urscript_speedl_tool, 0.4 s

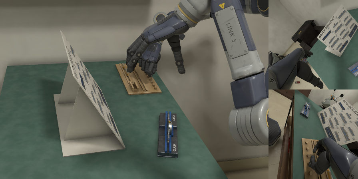R 96 633 1439, -3 100 1, -39 0 -92, 3, tips 18 34 106, 18 60 108, 6 43 74, -10 40 66, -22 39 60. L 65 334 812, 0 100 0, 99 0 -16, 96, tips 15 12 123, 21 -106 124, 4 -106 125, -13 -107 122, -28 -104 102. Base. Camera 676, 1 44 90, 100 -3 0

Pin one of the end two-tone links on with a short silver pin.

speedl(in_tool([0.000, 0.008, 0.027, 0.00, 0.00, 0.00]), a=5) # right
rq_move(248) # right
set_thumb([0.000, 0.000, 0.000]) # right
set_index([0.000, 0.000, 0.000]) # right
set_middle([0.000, 0.000, 0.000]) # right
set_ring([0.000, 0.000, 0.000]) # right
set_little([0.000, 0.000, 0.000]) # right
speedl(in_tool([0.000, 0.000, 0.000, 0.00, 0.00, 0.00]), a=5) # left
rq_move(0) # left
set_thumb([0.000, 0.000, 0.000]) # left
set_index([0.000, 0.000, 0.000]) # left
set_middle([0.000, 0.000, 0.000]) # left
set_ring([0.000, 0.000, 0.000]) # left
set_little([0.000, 0.000, 0.000]) # left
set_base([0.000, 0.000, 0.000])
